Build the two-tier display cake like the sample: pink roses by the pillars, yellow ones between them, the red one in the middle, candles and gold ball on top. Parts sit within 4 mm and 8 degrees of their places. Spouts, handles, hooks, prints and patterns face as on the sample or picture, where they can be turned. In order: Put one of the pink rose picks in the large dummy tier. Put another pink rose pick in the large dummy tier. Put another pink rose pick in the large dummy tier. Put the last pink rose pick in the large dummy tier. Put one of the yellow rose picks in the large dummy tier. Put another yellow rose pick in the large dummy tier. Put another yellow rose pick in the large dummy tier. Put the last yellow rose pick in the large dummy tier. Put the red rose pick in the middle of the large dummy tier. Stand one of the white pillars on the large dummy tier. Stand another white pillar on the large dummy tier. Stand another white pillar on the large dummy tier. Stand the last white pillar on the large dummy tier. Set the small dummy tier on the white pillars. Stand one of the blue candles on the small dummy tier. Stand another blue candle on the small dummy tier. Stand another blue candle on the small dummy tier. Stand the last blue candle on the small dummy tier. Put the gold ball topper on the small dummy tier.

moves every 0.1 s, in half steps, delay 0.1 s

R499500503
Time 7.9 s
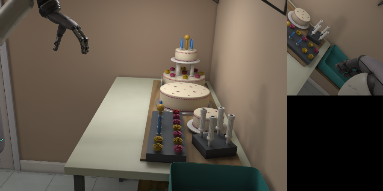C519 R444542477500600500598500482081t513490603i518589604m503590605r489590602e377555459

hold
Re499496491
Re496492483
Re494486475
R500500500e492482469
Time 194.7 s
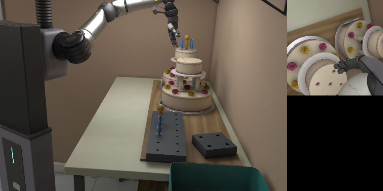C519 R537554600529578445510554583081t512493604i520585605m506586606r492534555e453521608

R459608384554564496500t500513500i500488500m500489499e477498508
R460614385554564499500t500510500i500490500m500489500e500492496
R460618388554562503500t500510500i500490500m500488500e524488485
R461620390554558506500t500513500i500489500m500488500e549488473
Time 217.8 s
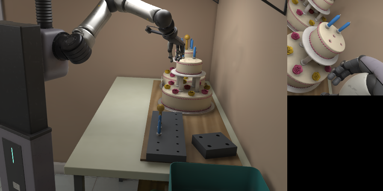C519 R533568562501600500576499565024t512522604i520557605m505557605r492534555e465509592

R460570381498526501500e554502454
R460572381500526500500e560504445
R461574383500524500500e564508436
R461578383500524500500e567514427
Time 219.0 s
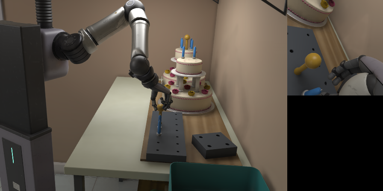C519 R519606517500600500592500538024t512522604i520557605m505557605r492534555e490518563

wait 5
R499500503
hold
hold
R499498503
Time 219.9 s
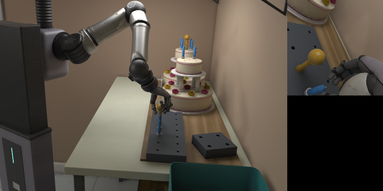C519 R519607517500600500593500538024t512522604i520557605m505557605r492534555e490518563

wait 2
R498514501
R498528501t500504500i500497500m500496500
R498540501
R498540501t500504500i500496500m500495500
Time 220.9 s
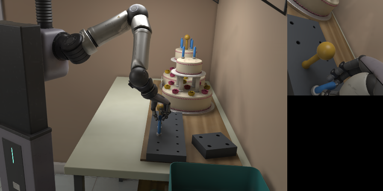C519 R519614517500600500593500538010t512528604i520552605m505550605r492534555e492521560

Rt500504500i500496500m500495500
Rt500499500i500496500m501500500
Rt500502499i500499500m500499499
Rt500507498i500499499m500497498
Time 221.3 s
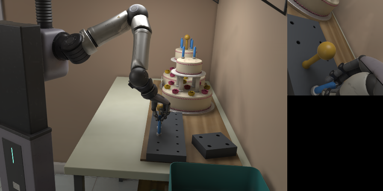C519 R519614517500600500593500538007t513528605i520548605m505547606r492534555e492521560

Rt501512496i499498498m500494497r500500498
Rt501510497i499497499m500495498
R498492501r500500497
R498478501t500508498
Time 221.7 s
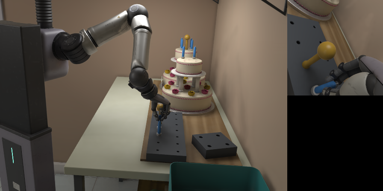C519 R519614517500600500593500538005t513531604i520549605m506547605r492534553e492521560

R499460503r500500498
R499444503r500500498
R500422504
R504400510r500500498
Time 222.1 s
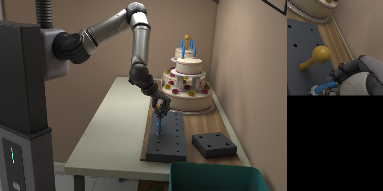C519 R519608518500600500593500538005t513530605i520549605m505547605r492534551e490517563

R512382526500496500500e453462561
R522376545500494500500r500501498e445464570
R533382567500490500500e442472577
R542394585500488500500e443480574
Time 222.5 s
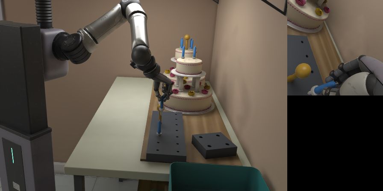C519 R521590522501600500592500540005t513530605i520549605m505547605r492535549e481511574

R550406598500486500500r500501499e445488570
R554418608501484502500e450496563
R558428615501484502500e455502557
R561434618500484500500e463506550
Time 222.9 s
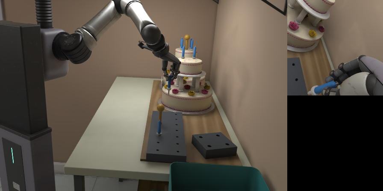C519 R530575537500600500588500547005t513530605i520549605m505547605r492536548e473510585

R562438620500484500500e469508541
R562444620502482499500e478510533
R563446621502482499500e486512526
R563448621502482499500e494514520
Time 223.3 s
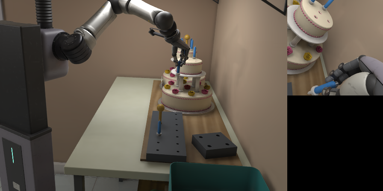C519 R540565557499600500584501555005t513531605i520549605m505547605r492536547e469511591

R564450623502482499500e502516515
R562454624500482500500e510518508
R562456624500482500500t500510497i499495498m499494498e520520502
R564458623501482497500t500511496i499494498m499494497e527522495
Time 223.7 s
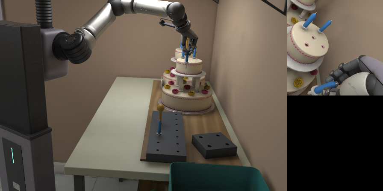C519 R551557577499600500578501563005t513531605i520549605m505547605r492536547e470514593

R559464616501484497500e536524489
R553472606502486499500e540526484
R543486586502488499500t500511496
R530502562502492499500
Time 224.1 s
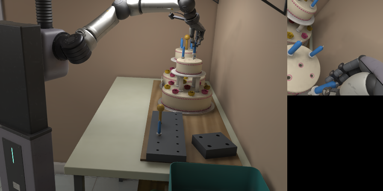C519 R561552595499600499572501570004t513531604i520548605m505546605r492536547e476518591

R518510536
R506508517t500507498i499496499m500496499r500501499
hold
hold
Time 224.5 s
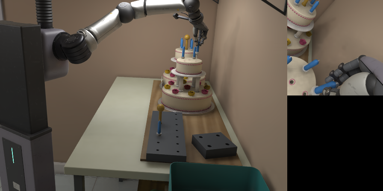C519 R565553602500600500570500572005t513531604i520549605m505547606r492536547e478520591

hold
hold
R497498499
R496498498
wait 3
R496508498502498496500
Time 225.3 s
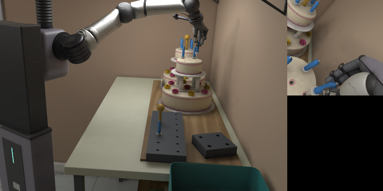C519 R565554601500600500570500572005t513530605i520548605m505547606r492537547e478520591

R495518496504498495500
R495524496
R495522496
R496514498
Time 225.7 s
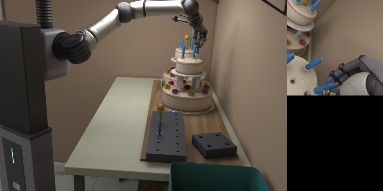C519 R565556601502600502569497572005t513530605i520548605m505547606r492537547e477520592

hold
hold
hold
R497508499
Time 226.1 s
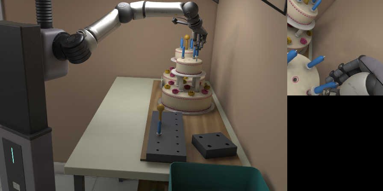C519 R565558601502600502569497572005t513530605i520548605m505547606r492537547e477520592

R496516498
R496524498
R499526498
R500522500t500509497i499495498m500495497
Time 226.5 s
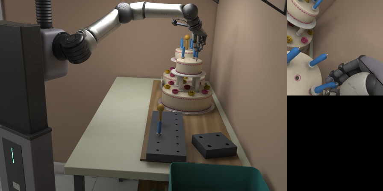C519 R564561600502600502569497572005t513530605i520548605m505547606r492537547e477521593

R500518500t500510497
Rt500511496m500495497
Ri499495498
hold
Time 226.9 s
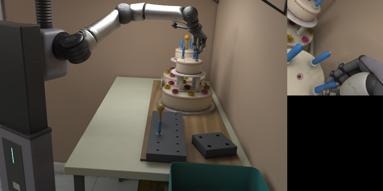C519 R564562601502600502569497572004t513531604i520548605m505546605r492537547e477522593

hold
Rt500505498i500497499m500497499
R497502499t500500501i500500501m500500501
Rt500499500i500502500m500502500
R497498499t500498500i500503500m500503500
R497496499t500496500i500504500m500504500
R497490499t500492500i500508500m500509500r500499502
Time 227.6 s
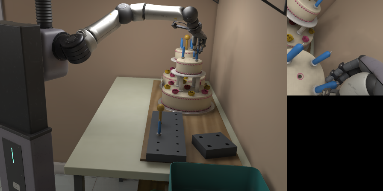C519 R565563601502600502569497572010t512528604i520551605m505549605r492537547e477522593

R497476499i500507500m500508500r500498505e499498498
R496458498t500496500i500504500r500497505e500494496
R493434493499502498500r500498505e500484488
R488418481500504500500r500499504e495472482
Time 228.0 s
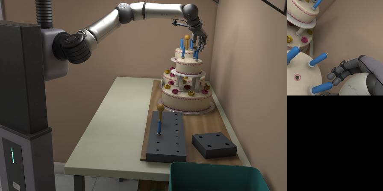C519 R565557600502600502569497572023t512522605i520557605m505557605r492534552e477520592

R473430451500508500500r500500503e481466488
R458460415500514500500e470464498
R445496391500516500500r500500501e464468506
R439522382500518500500e468474506
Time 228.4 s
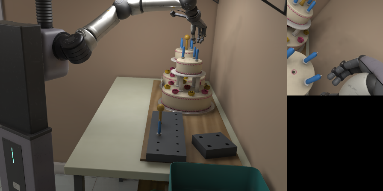C519 R559550589502600502574497567023t512522605i520557605m505557605r492534555e473515591

R438538380500518500500e476480503
R441548381498518501500e485484498
R442554383499518503500e493488493
R442556383499518503500e501490487
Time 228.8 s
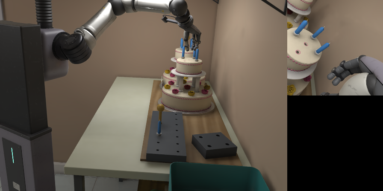C519 R550557570502600502580497560023t512522605i520557605m505557605r492534555e469512591

R442558385499520503500e508492483
R442558385498518501500e515492479
R442560385498518501500e522494472
R443560387498518501500e530496465
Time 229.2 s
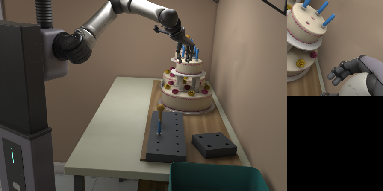C519 R541566551502600501586498551023t512522605i520557605m505557605r492534555e471510588

R444562386498518501500e534498457
R445564388498518501500e541500448
R445566388498518501500e545504441
R445568391499518503500e548508434
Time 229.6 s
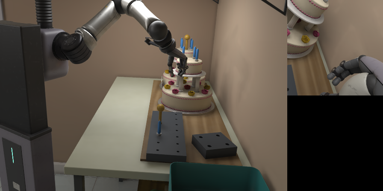C519 R532577532502600501591498542023t512522605i520557605m505557605r492534555e477510580

R445570391499518503500e550512426
R447574394498518501500e550516418
R449578397498516501500e550524414
R453584407498514501500e549530412
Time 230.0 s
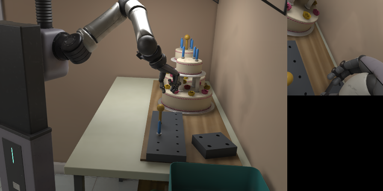C519 R523589515501600500595499533023t512522605i520557605m505557605r492534555e485512567

R462586425498512501500
R472582444
R481570467498506501500
R488554484
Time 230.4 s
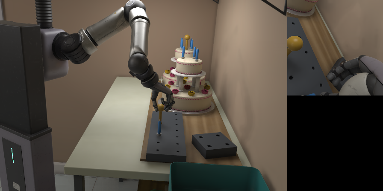C519 R518603504500600500596500528023t512522605i520557605m505557605r492534555e491517555

R495532496
hold
R498504501
hold
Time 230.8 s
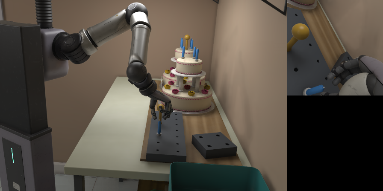C519 R518607503500600500596500527023t512522605i520557605m505557605r492534555e492519553

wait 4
R499498503
R500498504
hold
hold
hold
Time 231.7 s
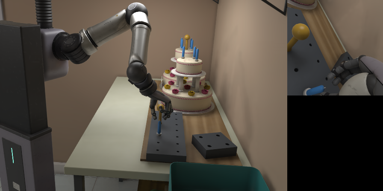C519 R518607503500600500596500527023t512522605i520557605m505557605r492534555e492519553

hold
R498514501
R496530500t500505500i500496500m501496500
R496540500i500495500m501495500
R497540499t500505500i500495500m500495500
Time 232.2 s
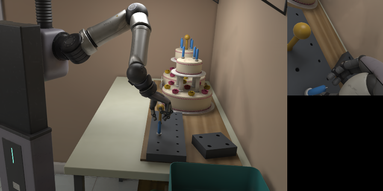C519 R518610503500600500596500527019t513524605i520555605m505555605r492534555e493520551

R498528501t500505500i500494500m500495500
Rt500505500i500495500m500495500
Rt500505500i500494500m500495500
Ri500494500m500495500
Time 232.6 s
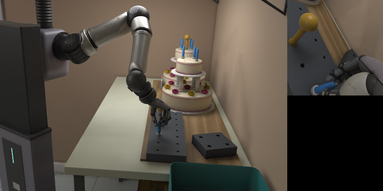C519 R518614503500600500596500527008t513529605i520549606m505549605r492534555e494522549

R498500501t500502499i500498499m500499499
Rt501508497i499497498m500498498
Rt502513496i498496498m499496498r500500498
Rt502514495i498494498m499495498
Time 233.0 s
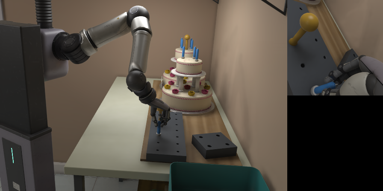C519 R518614503500600500596500527006t512530605i520548605m506548605r492534555e494522549

Rr500500497
Ri499492497m500494497
R498492501t501511496r500500498
R498478501r500500498
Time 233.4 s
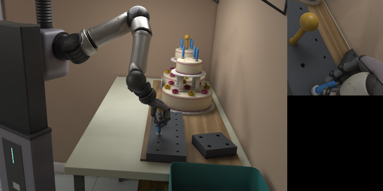C519 R518614503500600500596500527004t513531604i520548606m505547605r492534552e494522549

R499460503
R499444506m500495498r500500498
R504428517500496500500
R510412539500492500500r500501498
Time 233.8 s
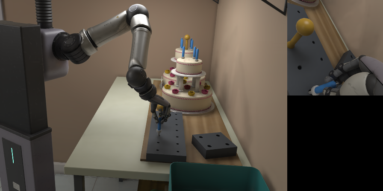C519 R518608504500600500596500527004t512531604i521548605m505547605r492534550e492518553

R520404565500486500500e463462580
R526404590500480500500e455464593
R533412607500476500500e450470596
R536420617500474500500t502512496r500501499e445474592
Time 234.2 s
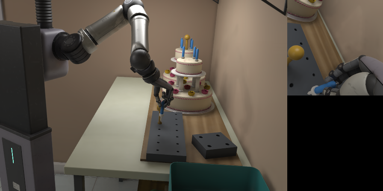C519 R521593514500600499594500535004t512531604i521548605m505548605r492535548e485512567

R537426621500474500500e443480586
R538428623502472499500e443486579
R539430625502472499500
R540432626502472499500
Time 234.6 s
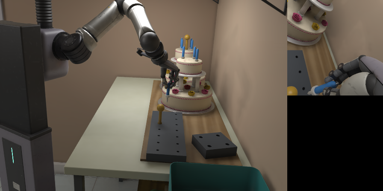C519 R528581533500600500588500548004t512531604i521548605m505548605r492535547e476509581

R540434626500472500500e451496553
R538436627500472500500e458500546
R538436627500472500500e465504539
R538438627500472500500e473506532
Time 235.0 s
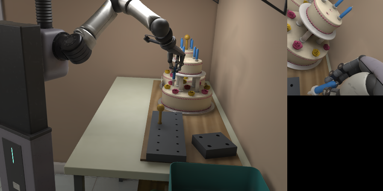C519 R535571554500600499579500562004t512531604i521548605m505548605r492535547e468509590

R540438626502472499500e480506525
R540438626502470499500e487508517
R540440626502470499500e496508512
R538442627500470500500e504510507
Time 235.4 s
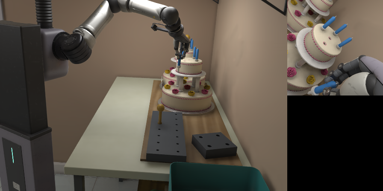C519 R542561574500600500568500574004t512531604i521548605m505548605r492535547e465510593

R538450623500472500500e511512502
R533458612502476499500e518514498
R526474590502480499500
R517494565502486499500
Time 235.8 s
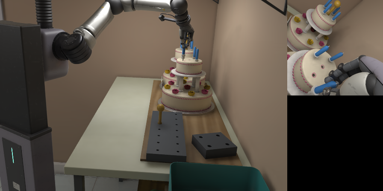C519 R549553594500600499556501583004t512531604i521548605m506548605r492535547e468513593

R509506540
R503506519502496499500
R500502507
hold
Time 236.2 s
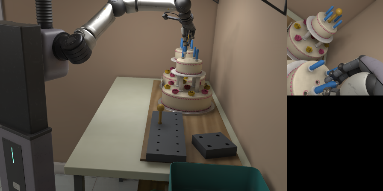C519 R551554601500600500551500586004t512531604i521548605m505548605r492535547e469514594

hold
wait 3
R496496498
hold
Rt503512496r500501499
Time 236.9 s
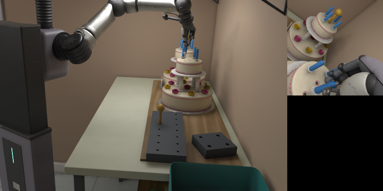C519 R551554601500600500551500586004t512531604i521548605m506548605r492535547e469514593

R497498499
hold
hold
R497508499
